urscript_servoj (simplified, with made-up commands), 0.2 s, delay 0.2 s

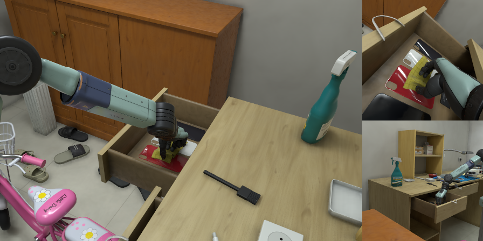R joints 5 47 -25 84 63 34 -66, 645 -185 18, -5 5 -100, 100 0 -5, 31, tips 15 24 125, 24 70 125, 6 70 125, -10 40 66, -22 40 58. Camera -26 -498 720, 73 30 -61, 42 -91 6
servoj([0.0952, 0.8139, -0.4382, 1.4632, 1.0945, 0.6006, -1.1435])
rq_move(172)
set_thumb([0.015, 0.024, 0.125])
set_index([0.024, 0.070, 0.125])
set_middle([0.006, 0.070, 0.125])
set_ring([-0.010, 0.040, 0.066])
set_little([-0.022, 0.040, 0.058])

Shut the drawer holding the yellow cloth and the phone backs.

servoj([0.0589, 0.7503, -0.4886, 1.4677, 1.0292, 0.6422, -1.0641])
rq_move(171)
set_index([0.024, 0.070, 0.126])
set_middle([0.007, 0.070, 0.125])
